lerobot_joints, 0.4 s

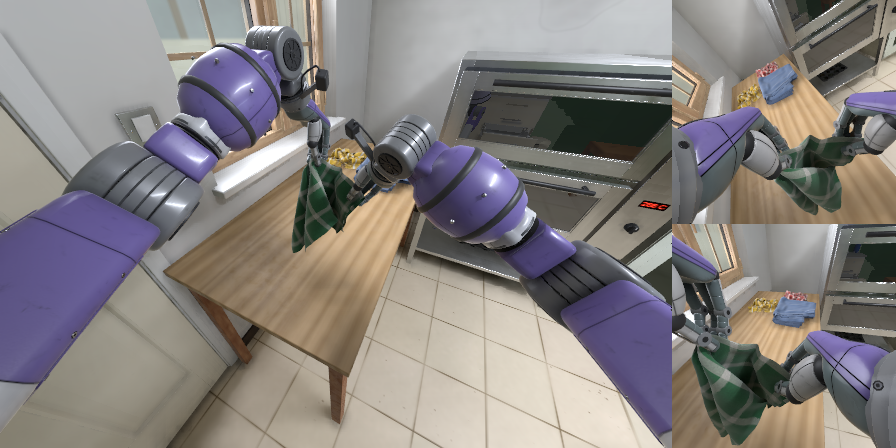R joints 84 26 -52 99 37 -86 95, 606 -40 1081, 18 52 -84, 86 -49 -11, 0, tips 17 41 123, 22 55 126, 4 55 125, -13 49 122. L joints 105 9 -47 51 55 -89 10, 653 43 1145, -17 0 -99, -91 39 16, 0, tips 16 -45 121, 20 -59 125, 4 -58 125, -13 -53 122. Torso joints 474. Base. Head 0 40. Camera 150 0 1374, 77 0 -64, 0 -100 0
{"right_j1.pos": 83.7, "right_j2.pos": 26.4, "right_j3.pos": -52.1, "right_j4.pos": 99.1, "right_j5.pos": 36.8, "right_j6.pos": -86.4, "right_j7.pos": 95.1, "right_grip.pos": 0, "right_thumb_x.pos": 16.6, "right_thumb_y.pos": 40.6, "right_thumb_z.pos": 123.1, "right_index_x.pos": 22.1, "right_index_y.pos": 55.4, "right_index_z.pos": 125.6, "right_middle_x.pos": 3.9, "right_middle_y.pos": 54.6, "right_middle_z.pos": 125.4, "right_ring_x.pos": -12.8, "right_ring_y.pos": 49.5, "right_ring_z.pos": 122.0, "left_j1.pos": 105.1, "left_j2.pos": 8.5, "left_j3.pos": -47.4, "left_j4.pos": 51.4, "left_j5.pos": 55.3, "left_j6.pos": -89.3, "left_j7.pos": 10.3, "left_grip.pos": 0, "left_thumb_x.pos": 16.4, "left_thumb_y.pos": -45.0, "left_thumb_z.pos": 121.2, "left_index_x.pos": 20.0, "left_index_y.pos": -58.5, "left_index_z.pos": 125.1, "left_middle_x.pos": 3.8, "left_middle_y.pos": -58.2, "left_middle_z.pos": 124.6, "left_ring_x.pos": -12.9, "left_ring_y.pos": -53.3, "left_ring_z.pos": 121.8, "t1.pos": 474.5, "forward.pos": 0.0, "left.pos": 0.0, "turn_left.pos": 0.0, "pan.pos": 0.1, "tilt.pos": 40.0}

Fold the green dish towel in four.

{"right_j1.pos": 89.8, "right_j2.pos": 26.2, "right_j3.pos": -54.9, "right_j4.pos": 98.7, "right_j5.pos": 39.3, "right_j6.pos": -92.7, "right_j7.pos": 85.9, "right_grip.pos": 0, "right_thumb_x.pos": 18.4, "right_thumb_y.pos": 65.8, "right_thumb_z.pos": 110.8, "right_index_x.pos": 19.8, "right_index_y.pos": 38.1, "right_index_z.pos": 118.1, "right_middle_x.pos": 4.8, "right_middle_y.pos": 46.3, "right_middle_z.pos": 121.7, "right_ring_x.pos": -12.8, "right_ring_y.pos": 48.5, "right_ring_z.pos": 122.0, "left_j1.pos": 99.9, "left_j2.pos": 13.0, "left_j3.pos": -44.7, "left_j4.pos": 61.0, "left_j5.pos": 57.0, "left_j6.pos": -86.9, "left_j7.pos": 10.8, "left_grip.pos": 0, "left_thumb_x.pos": 18.6, "left_thumb_y.pos": -64.0, "left_thumb_z.pos": 111.7, "left_index_x.pos": 20.1, "left_index_y.pos": -42.0, "left_index_z.pos": 118.5, "left_middle_x.pos": 4.3, "left_middle_y.pos": -50.7, "left_middle_z.pos": 121.0, "left_ring_x.pos": -12.9, "left_ring_y.pos": -53.7, "left_ring_z.pos": 121.8, "t1.pos": 474.5, "forward.pos": -0.1, "left.pos": 0.0, "turn_left.pos": 0.0, "pan.pos": 0.1, "tilt.pos": 39.9}
